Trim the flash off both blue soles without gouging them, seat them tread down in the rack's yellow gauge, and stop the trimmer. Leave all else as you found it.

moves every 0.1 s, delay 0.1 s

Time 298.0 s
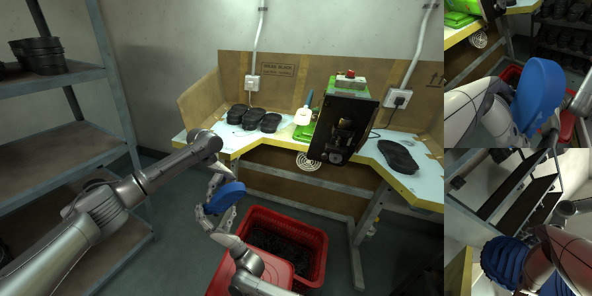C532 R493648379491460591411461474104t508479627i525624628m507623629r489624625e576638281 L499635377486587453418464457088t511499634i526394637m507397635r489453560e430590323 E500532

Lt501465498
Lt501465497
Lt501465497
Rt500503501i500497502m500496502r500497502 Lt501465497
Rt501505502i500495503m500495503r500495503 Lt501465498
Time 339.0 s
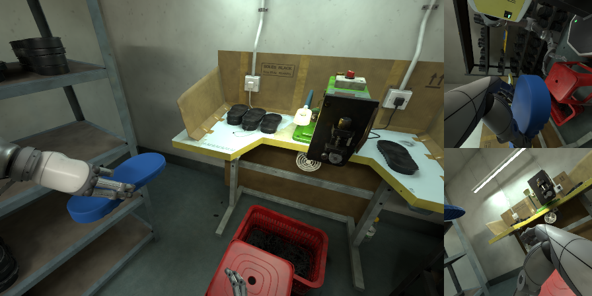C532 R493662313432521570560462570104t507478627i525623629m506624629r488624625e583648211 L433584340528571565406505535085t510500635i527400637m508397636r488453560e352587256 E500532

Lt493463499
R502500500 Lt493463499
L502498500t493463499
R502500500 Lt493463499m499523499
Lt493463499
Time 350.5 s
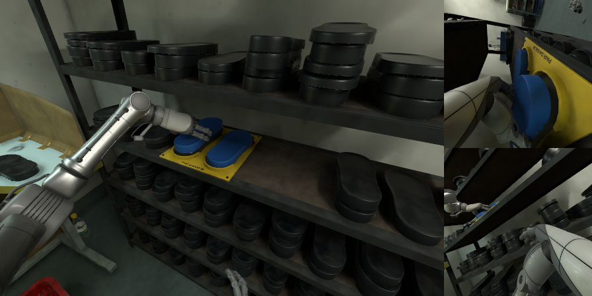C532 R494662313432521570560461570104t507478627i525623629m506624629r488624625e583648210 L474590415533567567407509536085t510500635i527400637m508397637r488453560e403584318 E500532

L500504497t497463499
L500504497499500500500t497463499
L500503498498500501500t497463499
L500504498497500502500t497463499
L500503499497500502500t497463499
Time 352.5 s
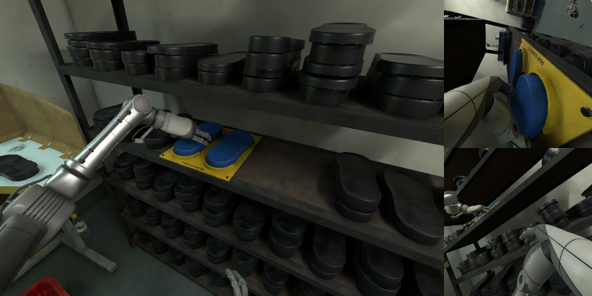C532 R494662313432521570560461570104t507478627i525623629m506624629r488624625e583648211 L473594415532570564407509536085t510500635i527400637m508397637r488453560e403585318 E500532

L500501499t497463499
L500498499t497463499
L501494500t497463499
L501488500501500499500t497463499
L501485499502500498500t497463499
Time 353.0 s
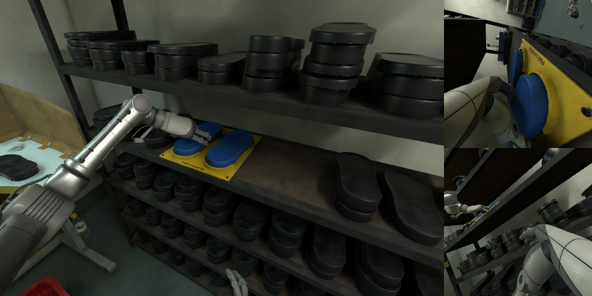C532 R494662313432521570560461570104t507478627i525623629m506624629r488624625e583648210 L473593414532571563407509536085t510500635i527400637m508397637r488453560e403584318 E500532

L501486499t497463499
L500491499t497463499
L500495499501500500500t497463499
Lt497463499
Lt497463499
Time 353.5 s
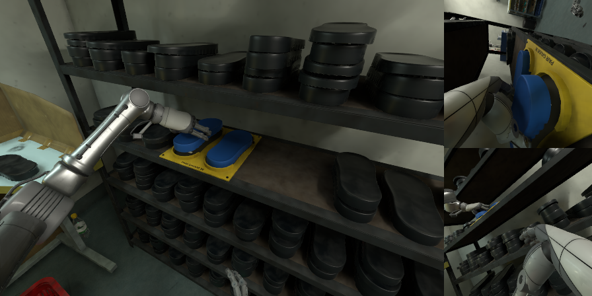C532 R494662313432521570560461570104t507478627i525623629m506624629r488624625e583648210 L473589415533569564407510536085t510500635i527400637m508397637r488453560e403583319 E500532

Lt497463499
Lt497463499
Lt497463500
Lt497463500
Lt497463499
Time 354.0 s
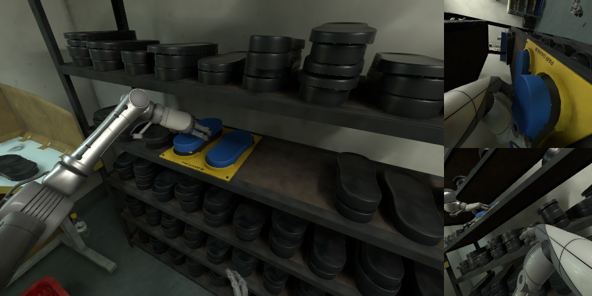C532 R494662313432521570560461570104t507478627i525623629m506624629r488624625e583648210 L473589415533569565407510537085t510500635i527400637m508397637r488453560e403583318 E500532

Lt497463499
Lt497463499
Lt497463499
Lt497463499
Lt497463499
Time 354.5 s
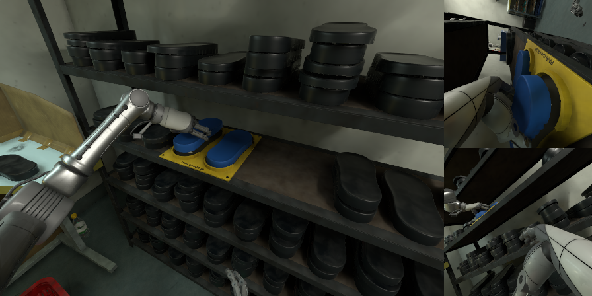C532 R494662313432521570560461570104t507478627i525623629m506624629r488624625e583648210 L473589415533569565407510537085t510500635i527400637m508397637r488453560e403583318 E500532

Lt497463499
L501500499502500499500t497463499
L501502499t497463499
L500504498502500500500t497463499
L500504498t497463499
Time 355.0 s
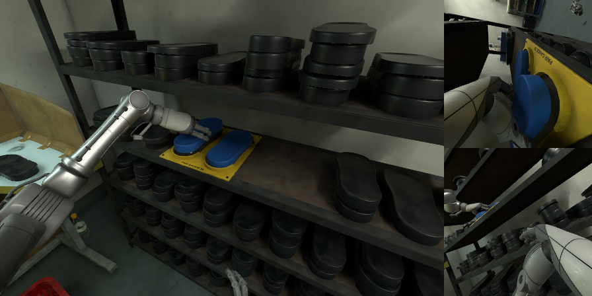C532 R494662313432521570560461570104t507478627i525623629m506624629r488624625e583648210 L474589415533568566408510537085t510500635i527400637m508397637r488453560e403584318 E500532

L500505498t497463499i498519501
L500504498t497463499
L500504497t497463499
L500503497498500501500t497463499
L500504498497500501500t497463499
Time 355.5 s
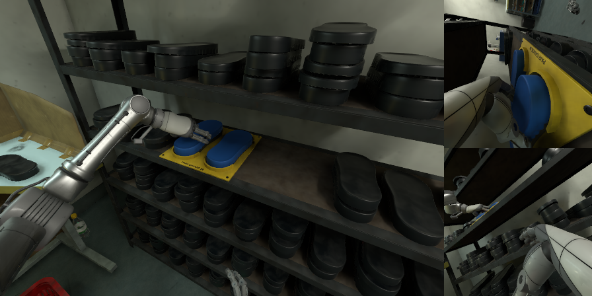C532 R494662313432521570560461570104t507478627i525623629m506624629r488624625e583648210 L473592414533567566407509537085t510500635i527400637m508397637r488453560e402586317 E500532

L501503499497500502500t497463499
L501503500498500501500t497463499
L500501499t497463499
Lt497463499
L500501499t497463499
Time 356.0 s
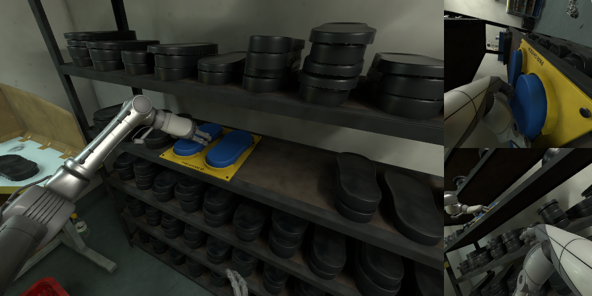C532 R494662313432521570560461570104t507478627i525623629m506624629r488624625e583648210 L473594414532571563407509536085t510500635i527400637m508397637r488453560e403585318 E500532

Lt497463499
L500501499t497463499
Lt497463499
Lt497463499
Lt497463499
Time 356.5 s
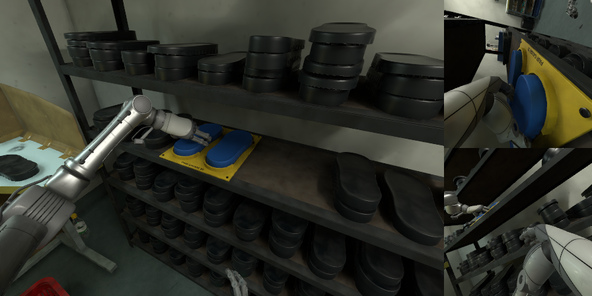C532 R494663313432521570560461570104t507478627i525623629m506624629r488624625e583648210 L473594414532571563407509536085t510500635i527400637m508397637r488453560e403585318 E500532

Lt497463499
Lt497463499
Lt497463499
Lt497463499
Lt497463499
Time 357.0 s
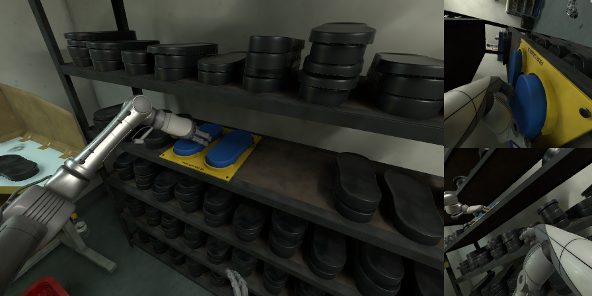C532 R494662313432521570560461570104t507478627i525623629m506624629r488624625e583648210 L473594414532571563407509536085t510500635i527400637m508397637r488453560e403585318 E500532

Lt497463499
L500499499500500500500t497463499
Lt497463500
Lt497463499
Lt497463499
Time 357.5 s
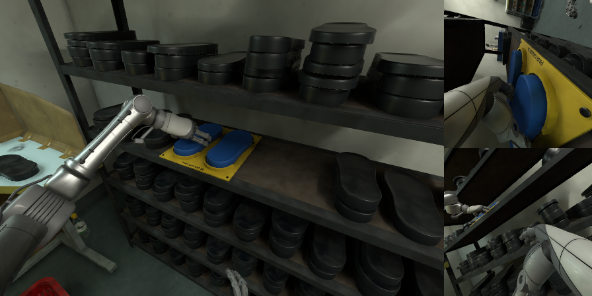C532 R494663313432521570560462570104t507478627i525623629m506624629r488624625e583648210 L473594414531571563407508537085t510500635i527400637m508397637r488453560e403585318 E500532

L500498499500500500500t497463499
Lt497463499
Lt497463499
Lt497463499
L501499498t497468500i498516501m499519499
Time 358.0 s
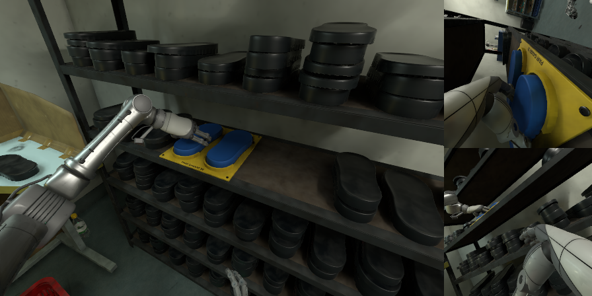C532 R494662313432521570560462570104t507478627i525623629m506624629r488624625e583648210 L473594414531571563407508536085t510500635i527400637m508397637r488453560e403585318 E500532

Lt499487501i499507501m499508500
Lt500501500i500499500m500500501
Lm500499500
Li500499500
Lt500499501m500499500
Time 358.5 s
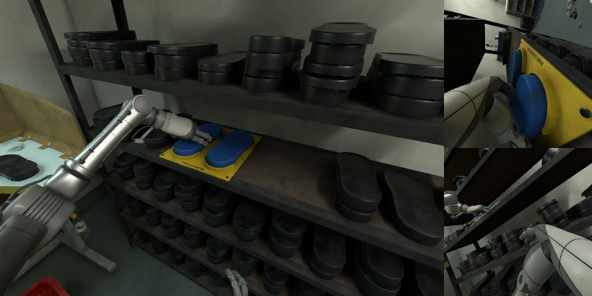C532 R494662313432521570560461570104t507478627i525623629m506624629r488624625e583648210 L473594414531571563407508537090t510503635i527398637m508396637r488453560e403585318 E500532

Lt500501500i500498500m500498500
Li500497500m500496500
Li500499500
Li500499500m500498500
hold
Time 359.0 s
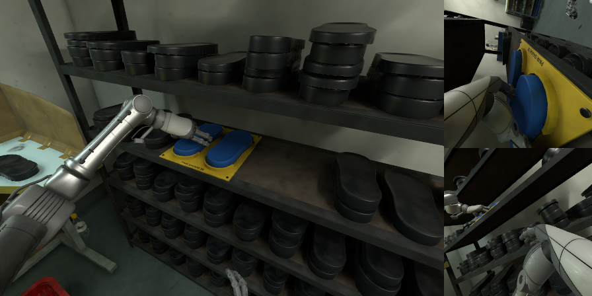C532 R494663313432521570560461570104t507478627i525623629m506624629r488624625e583648210 L473594414531571563407508536096t509505635i527394636m508392637r488453560e403585318 E500532

Li500501500
Lm500501500
Li500502500
Lt500499500i500502501
Li500504501
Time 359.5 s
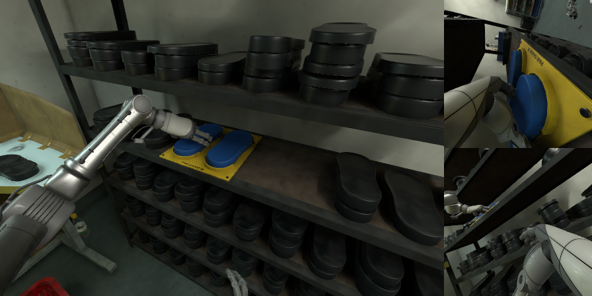C532 R494662313432521570560461570104t507478627i525623629m506624629r488624625e583648210 L473594414531571563407508536095t510505634i527395636m508392637r488453560e403585318 E500532

Li499505501
Li499506501
Lt500498500i499505501
Lt501496500i500505501
Lt501495501i500505501
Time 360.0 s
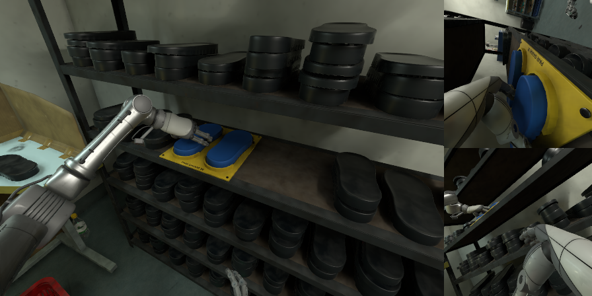C532 R494662313432521570560461570104t507478627i525623629m506624629r488624625e583648210 L473594414531571563407508537094t509505634i527398637m508392637r488453560e403585318 E500532

Li500505501
hold
hold
Li500506501
hold
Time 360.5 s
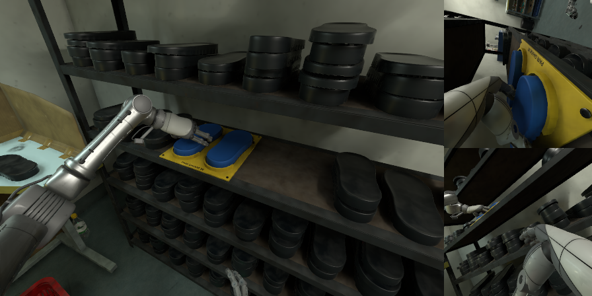C532 R494662313432521570560461570104t507478627i525623629m506624629r488624625e583648210 L473594414531571563407508537093t510504634i527399638m508392637r488453560e403585318 E500532

hold
hold
hold
Li499506501
hold
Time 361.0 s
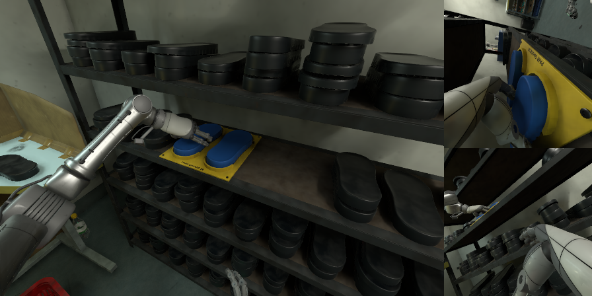C532 R494662313432521570560461570104t507478627i525623629m506624629r488624625e583648210 L473594414531571563407508536093t510505634i527399638m508392637r488453560e403585318 E500532

hold
hold
hold
hold
hold
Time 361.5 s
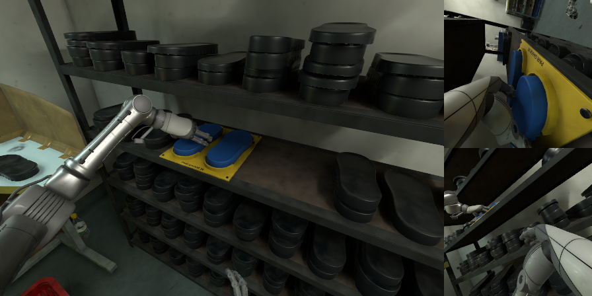C532 R494662313432521570560461570104t507478627i525623629m506624629r488624625e583648210 L473594414531571563407508537093t510505634i527399638m508392637r488453560e403585318 E500532

hold
Li500506501
hold
hold
hold
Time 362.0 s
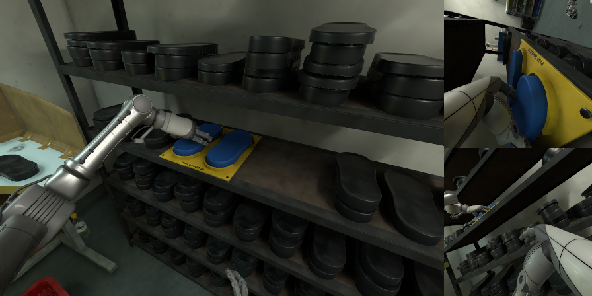C532 R494662313432521570560461570104t507478627i525623629m506624629r488624625e583648210 L473594414531571563407508537093t510505634i527399638m508392637r488453560e403585318 E500532

hold
hold
hold
hold
hold
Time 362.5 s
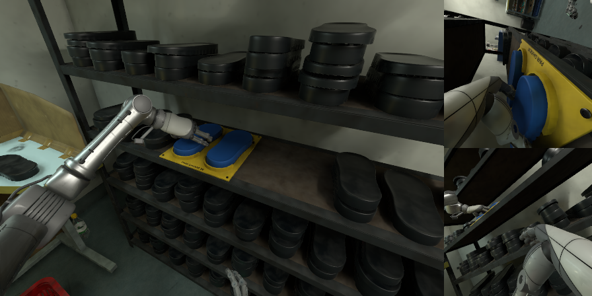C532 R494662313432521570560461570104t507478627i525623629m506624629r488624625e583648210 L473594414531571563407508536093t510505634i527399638m508392637r488453560e403585318 E500532

hold
hold
hold
hold
hold
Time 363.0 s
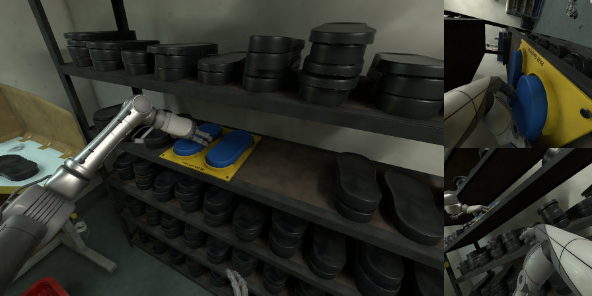C532 R494662313432521570560461570104t507478627i525623629m506624629r488624625e583648210 L473594414531571563407508536093t510505634i527399638m508392637r488453560e403585318 E500532

hold
hold
L499497498
L497494495500500499500
L494486488
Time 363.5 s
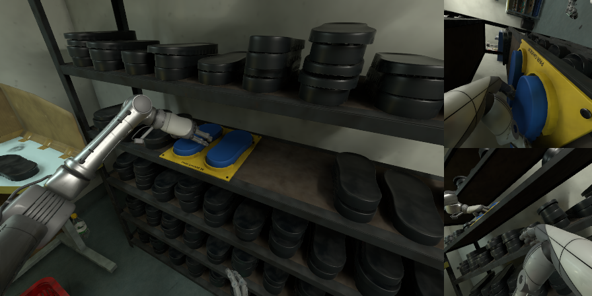C532 R494662313432521570560462570104t507478627i525623629m506624629r488624625e583648210 L473594414531571563407508536093t510505634i527399638m508392637r488453560e403585318 E500532

L491477480500501500500
L485478466500502502500
L479484455499503502500t500499500
L475492450498503502500t499505499i500491498m499497499r500502504
L473495449497501502500t499508499i500486497m499496499r501503507
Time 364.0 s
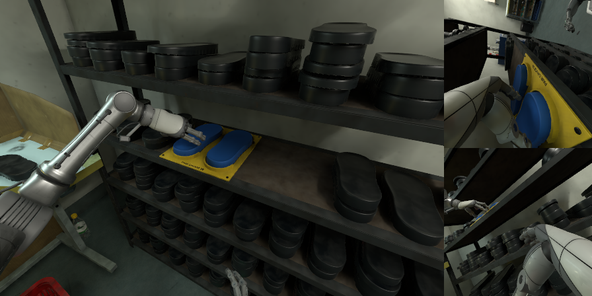C532 R494662313432521570560461570104t507478627i525623629m506624629r488624625e583648210 L467587401531572562408507538086t510500635i527405639m508392637r488453560e392585312 E500532

L472497449497498502500t499507499i499486497m499496499r501503507
L471497450497497501500t499505499i499492498r500501506
L475496455499498499500i499496499r500500504
L480496462501499497500r500500503
L486497472502500497500
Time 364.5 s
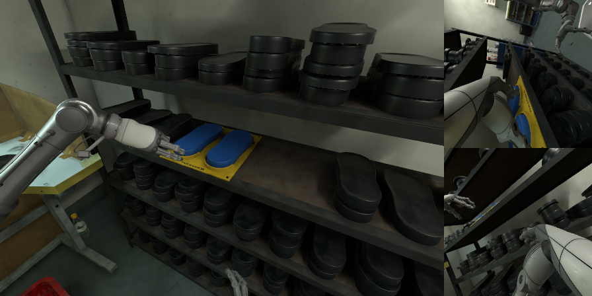C532 R494662313432521570560461570104t507478627i525623629m506624629r488624625e583648211 L453585376529574561407507535104t509509633i526390636m507388636r489456570e373588294 E500532

L492498482502501498500
L497498490
L500498496501501499500
hold
L501499499500500500500
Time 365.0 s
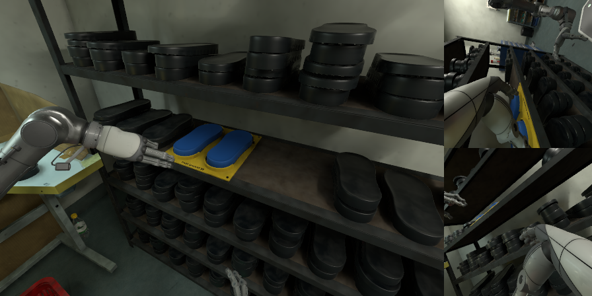C532 R494663313432521570560461570104t507478627i525623629m506624629r488624625e583648211 L449584368531571563407509536104t509510633i525388635m507388636r489457571e367590286 E500532

L501499499
hold
hold
hold
hold
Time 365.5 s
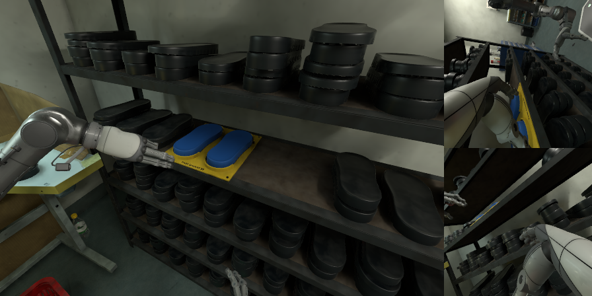C532 R494663313432521570560461570104t507478627i525623629m506624629r488624625e583648211 L449584368531571563407509536104t509510633i525388635m507388636r489457571e367590286 E500532

hold
hold
hold
hold
hold
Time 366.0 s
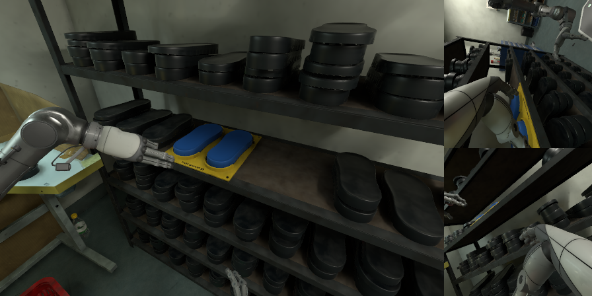C532 R494663313432521570560461570104t507478627i525623629m506624629r488624625e583648211 L449584368531571563407509536104t509510633i525388635m507388636r489457571e367590286 E500532

hold
hold
hold
hold
hold
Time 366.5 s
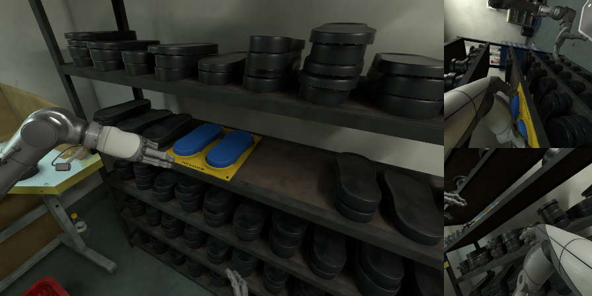C532 R494663313432521570560461570104t507478627i525623629m506624629r488624625e583648211 L449584368531571563407509536104t509510633i525388635m507388636r489457571e367590286 E500532

hold
hold
hold
hold
hold
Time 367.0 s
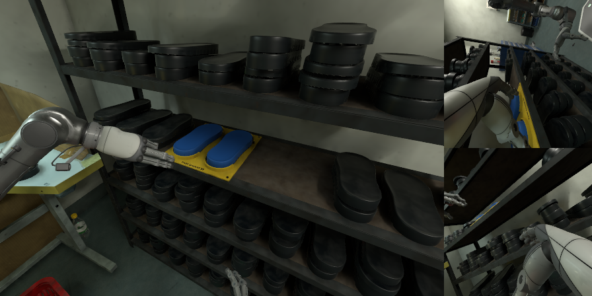C532 R494663313432521570560461570104t507478627i525623629m506624629r488624625e583648211 L449584368531571563407509536104t509510633i525388635m507388636r489457571e367590286 E500532

hold
hold
hold
hold
hold
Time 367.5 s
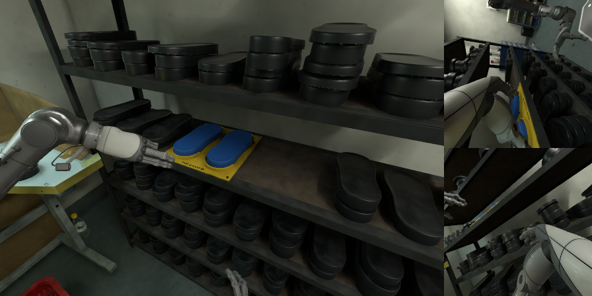C532 R494663313432521570560461570104t507478627i525623629m506624629r488624625e583648211 L449584368531571563407509536104t509510633i525388635m507388636r489457571e367590286 E500532

hold
hold
hold
hold
hold
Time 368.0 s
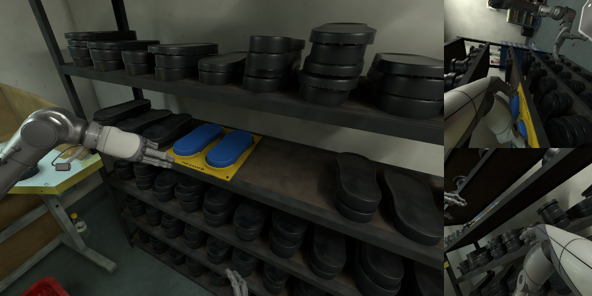C532 R494663313432521570560461570104t507478627i525623629m506624629r488624625e583648211 L449584368531571563407509536104t509510633i525388635m507388636r489457571e367590286 E500532

hold
hold
hold
hold
hold
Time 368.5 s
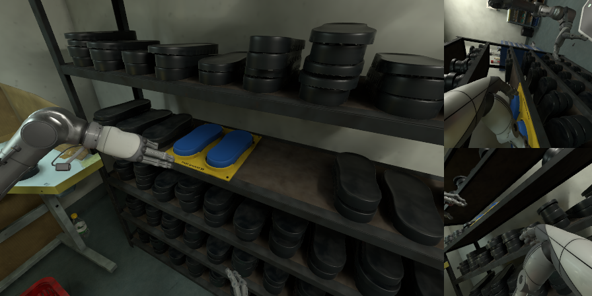C532 R494663313432521570560461570104t507478627i525623629m506624629r488624625e583648211 L449584368531571563407509536104t509510633i525388635m507388636r489457571e367590286 E500532

hold
hold
hold
hold
hold
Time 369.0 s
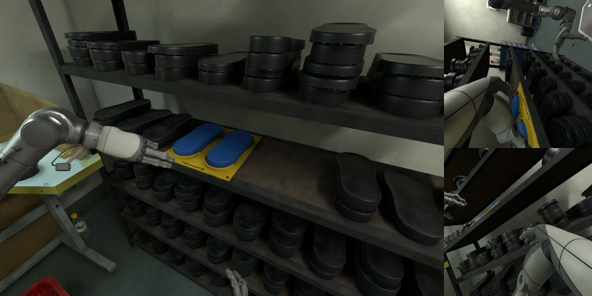C532 R494663313432521570560461570104t507478627i525623629m506624629r488624625e583648211 L449584368531571563407509536104t509510633i525388635m507388636r489457571e367590286 E500532

hold
hold
hold
B500500503
B500500513
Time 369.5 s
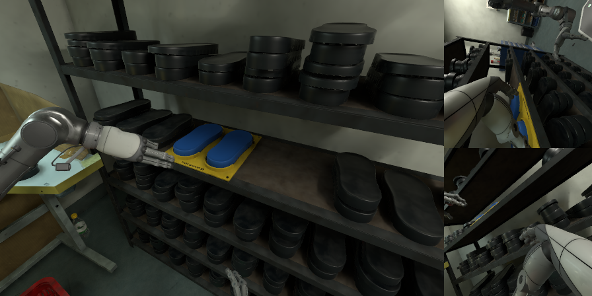C532 R494663313432521570560461570104t507478627i525623629m506624629r488624625e583648211 L449584368531571563407509536104t509510633i525388635m507388636r489457571e367590286 E500532

B500500529
B500500545
B500500558
B500500568
B500500573
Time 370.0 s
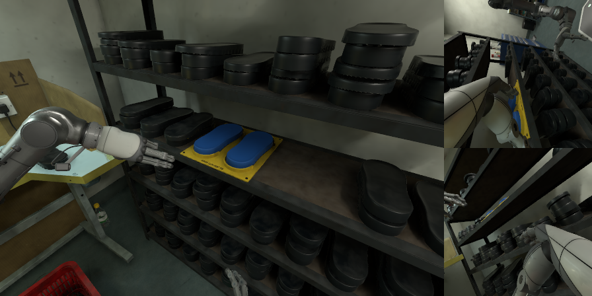C532 R494663313432521570560461570104t507478627i525623629m506624629r488624625e583648210 L449584368531571563407509536104t509510633i525388635m507388636r489457571e367590286 E500532

B500500573
B500500569
B500500561
B500500549
B500500534
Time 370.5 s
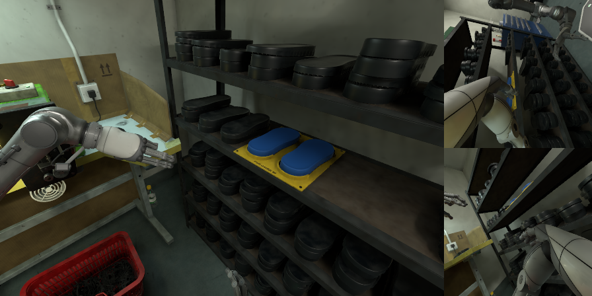C532 R494663313432521570560461570104t507478627i525623629m506624629r488624625e583648211 L449584368532571563407509536104t509510633i525388635m507388636r489457571e368590286 E500532

B500500518
hold
hold
B500500500
hold
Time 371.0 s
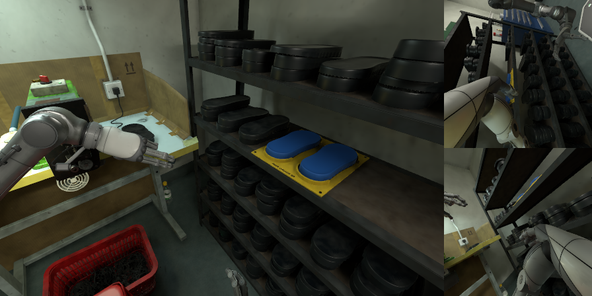C532 R494663313432521570560461570104t507478627i525623629m506624629r488624625e583648211 L449584368532571563407509536104t509510633i525388635m507388636r489457571e367590286 E500532

Lt500497501i500497499m500499500
Lt504471505i501487494m500490499r500501507
Lt511432499i502470483m499476494r498491536
Lt518404478i503463474m498460484r495447558
Lt517415464i503470475m498464482r492399535
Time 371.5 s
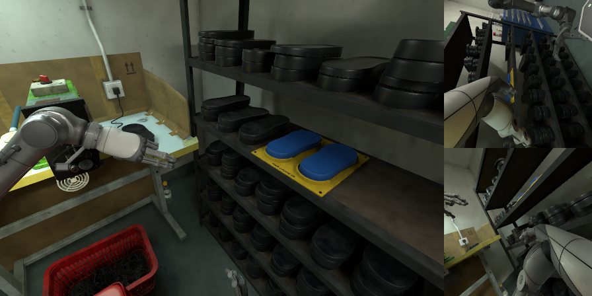C532 R494663313432521570560461570104t507478627i525623629m506624629r488624625e583648211 L449584368531571563407509536089t513482638i526376630m507377634r489458583e367590286 E500532

Li502483483m498474482r493401500
Li501494493m499487489r498442479
Li499501501m500495495r500484487
Lt499505501i492526521m499521515r501506504
Lt497521500i489560532m499574522r502548519
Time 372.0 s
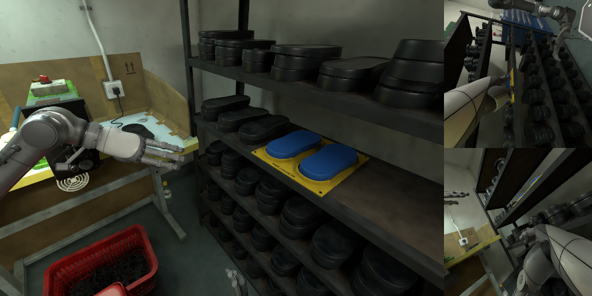C532 R494663313432521570560461570104t507478627i525623629m506624629r488624625e583648211 L449584368531571563407509536040t530397603i529346606m505336612r481350611e367590286 E500532

Lt494540492i492586524m501607488r506593498
Lt494549484i497577507m503588456r507593458
Li501545498m503542453r505555447
Lt499515487i501518497r502515465
Lt500504497i500503499
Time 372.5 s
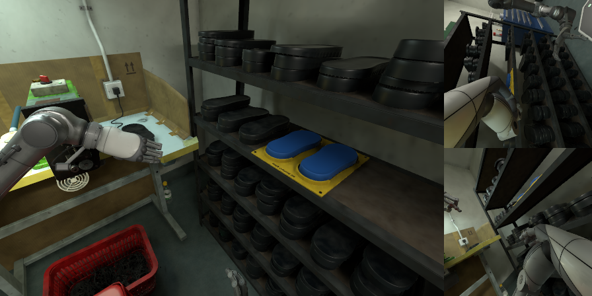C532 R494663313432521570560461570104t507478627i525623629m506624629r488624625e583648211 L449584368531571563407509536000t523447591i518442636m506452591r489456586e367590286 E500532

Lt500502499i500504499m500500494r500500494
Lr500499495
L499497501499499499500
L496493504498497498500
L490486509496494495500
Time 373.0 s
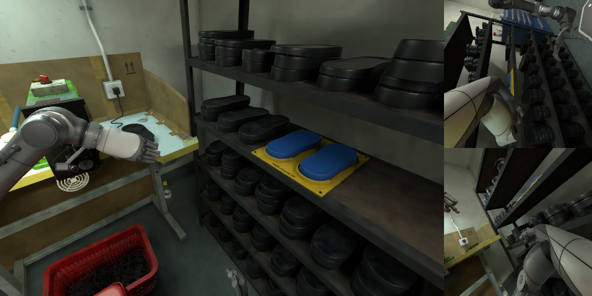C532 R494663313432521570560461570104t507478627i525623629m506624629r488624625e583648211 L448584368532571563407510536000t523452587i518448635m507453581r489456572e367590286 E500532

L482477517492490492500
L474469524489485489500
L468462529487481487500
L464459530486478486500
L461459530486476486500
